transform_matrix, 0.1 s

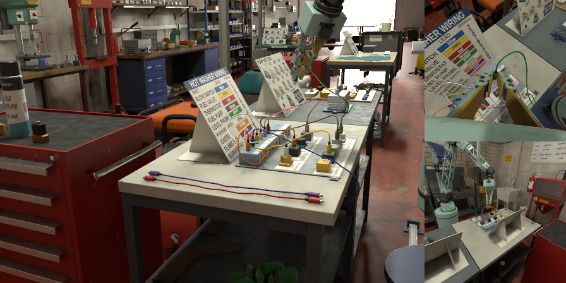R 443 -483 1127, -21 -49 -85, -79 59 -14, 14. Base. Camera 1791 190 1315, -75 -59 -28, -61 79 -3
matrix: -0.569 -0.794 -0.215 0.443 -0.643 0.592 -0.485 -0.483 0.513 -0.138 -0.847 1.127; gripper: 0.014
base: 0.000 0.000 0.000

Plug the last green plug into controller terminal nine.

matrix: -0.456 -0.847 -0.272 0.416 -0.617 0.521 -0.589 -0.523 0.641 -0.101 -0.761 1.107; gripper: 0.000
